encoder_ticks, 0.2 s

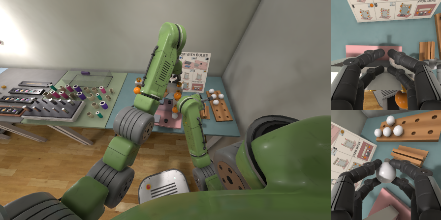R joints -3 -30 49 112 103 116 -48, 463 -337 942, 49 -60 -63, -84 -12 -53, 12, tips 19 -14 145, 18 14 145, -18 15 145, -18 -14 145. L joints -41 39 64 21 126 132 -126, 566 -189 1069, 31 -15 -94, -43 -90 0, 4, tips 19 10 146, 18 -10 146, -18 -10 147, -18 11 147. Torso joints 634. Base. Camera 105 -21 1469, 55 -15 -82, -27 -96 0
2015,1705,2611,3325,3216,3365,1502,12,19,-14,145,18,14,145,-18,15,145,-18,-14,145,1584,2494,2782,2285,3481,3553,618,4,19,10,146,18,-10,146,-18,-10,147,-18,11,147,634,0,0,2048

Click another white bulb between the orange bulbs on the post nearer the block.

1874,1583,2606,3404,3147,3305,1412,0,18,-3,140,18,-3,138,-18,-3,137,-18,3,137,1583,2487,2786,2286,3480,3556,617,5,19,10,146,18,-10,146,-18,-10,146,-18,12,147,634,0,0,2048
